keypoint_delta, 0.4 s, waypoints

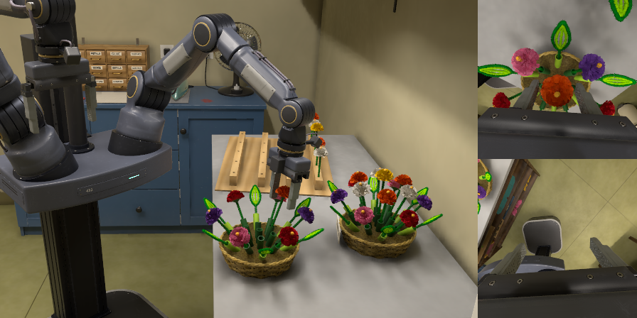R -345 308 942, 0 100 0, -73 0 -69, 110. L 121 555 1101, -11 99 -6, 54 0 -84, 62. Base. Camera 1512, 1 38 93, 100 -2 0

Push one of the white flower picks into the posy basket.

R500500500 L502476503501500500501501500 B500500500
